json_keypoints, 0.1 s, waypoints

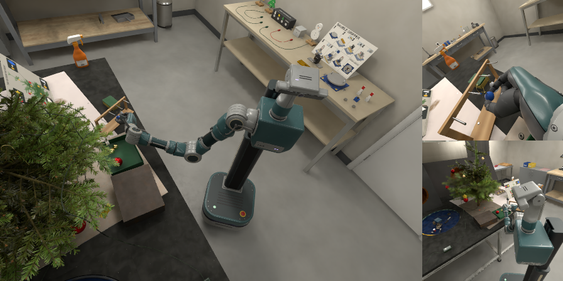R 12 -801 91, -20 -87 -44, -98 22 0, 9, tips 15 30 124, 16 64 125, 7 44 64, -9 41 57, -21 40 52. Base. Camera 806 -261 1137, -61 0 -80, -19 97 15
{"arm": {"points": [36.2, -695.6, 144.1, 26.1, -803.8, 91.2, -1.8, -797.4, 91.3], "thumb": [15.3, 30.2, 123.7], "index": [15.7, 63.8, 124.8], "middle": [6.8, 43.9, 64.5], "ring": [-9.4, 41.2, 57.2], "little": [-21.2, 40.0, 52.2]}, "base": [0.0, 0.0, 0.000]}

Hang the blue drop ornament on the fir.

{"arm": {"points": [30.5, -669.1, 210.4, 29.6, -778.3, 159.8, 9.7, -776.2, 159.5], "thumb": [16.3, 40.1, 121.0], "index": [17.1, 55.0, 122.6], "middle": [6.8, 44.6, 63.6], "ring": [-9.5, 41.4, 56.9], "little": [-20.6, 39.8, 52.7]}, "base": [0.2, 0.5, 0.000]}
